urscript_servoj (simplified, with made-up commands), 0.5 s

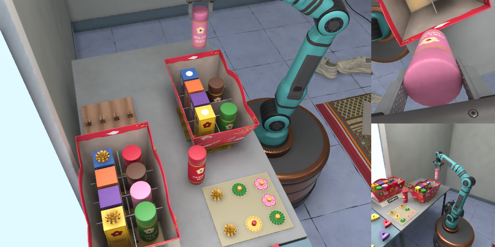R joints 36 -14 85 0 109 84, 383 -237 344, -1 0 -100, 86 -50 0, 62. Base. Camera 1160 734 1188, -38 -51 -77, -81 59 1
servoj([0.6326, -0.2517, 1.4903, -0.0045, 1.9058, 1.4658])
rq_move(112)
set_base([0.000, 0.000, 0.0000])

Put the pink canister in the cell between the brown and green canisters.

servoj([0.2662, -0.2724, 1.4879, 0.0029, 1.9220, 1.7241])
rq_move(134)
set_base([0.000, 0.000, -0.0001])
